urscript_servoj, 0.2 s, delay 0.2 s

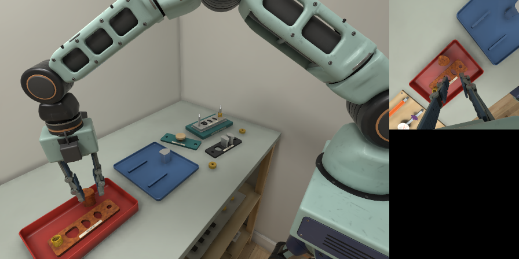R joints -19 52 23 75 -22 57 74, 534 325 105, -1 -1 -100, -47 -88 2, 33. Torso joints 433. Base. Camera 98 471 514, 51 -68 -52, -80 -61 1
servoj([-0.3385, 0.9155, 0.4002, 1.3134, -0.3816, 1.0034, 1.2988])
rq_move(193)
set_torso([0.433])
set_base([0.000, 0.000, 0.0000])

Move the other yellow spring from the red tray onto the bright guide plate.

servoj([-0.5010, 1.0830, 0.4102, 1.0168, -0.4078, 1.1231, 1.2256])
set_base([0.000, 0.000, -0.0006])
